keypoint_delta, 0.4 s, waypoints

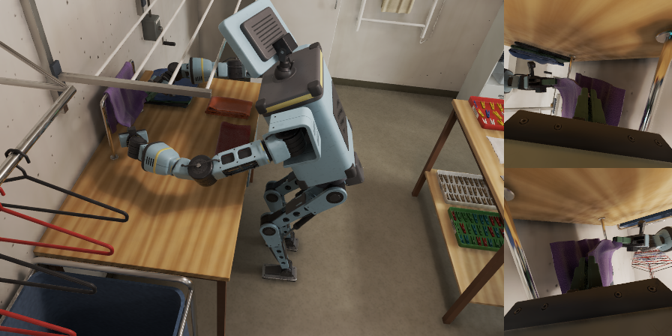R -436 1085 1601, -56 25 -79, 82 -1 -58, 4. L -465 1102 1371, -37 28 89, -93 -1 -38, 3. Base. Camera 1994, 4 69 73, 100 -6 0

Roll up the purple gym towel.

R526475508526497480538497483 L522473486540496516533496507 B500500500
